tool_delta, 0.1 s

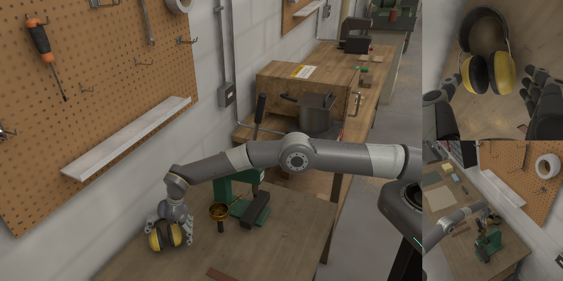R -247 938 809, -28 96 0, 96 28 1, 131, tips 0 -79 176, 30 76 178, 0 76 178, -30 77 178. Camera 1007, -5 55 84, 100 9 0

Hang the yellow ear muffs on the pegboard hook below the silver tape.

R500518491493500500503t500499499i500502499m500502499r500501499
